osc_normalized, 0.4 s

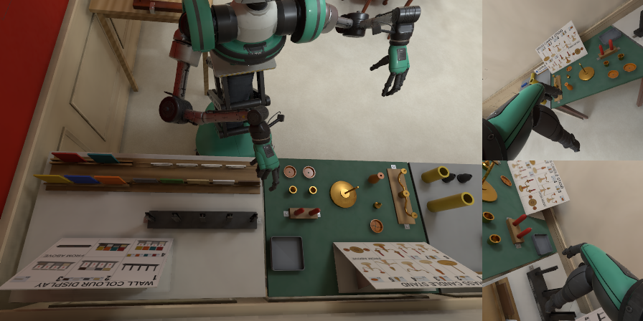R 567 -91 221, 29 -25 -93, 92 34 19, 96, tips 15 -12 123, 23 106 124, 6 106 125, -10 41 66, -21 39 60. L 338 425 329, 0 0 -100, -100 0 0, 96, tips 15 12 123, 21 -106 124, 4 -106 125, -13 -107 122, -28 -104 102. Base. Camera 788 -321 1083, -31 18 -93, 26 96 10

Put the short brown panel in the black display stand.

[-0.088, -0.010, -0.080, 0.300, 0.188, -0.485, -1.00, 0.000, 0.000, 0.000, 0.000, 0.000, 0.000, 0.000, 0.000, 0.000, 0.000, 0.000, 0.000, 0.000, 0.000, 0.000, 0.000, 0.000, 0.000, 0.000, 0.000, 0.000, -1.00, 0.000, 0.000, 0.000, 0.000, 0.000, 0.000, 0.000, 0.000, 0.000, 0.000, 0.000, 0.000, 0.000, 0.000, 0.000, 0.000, 0.000, 0.000]
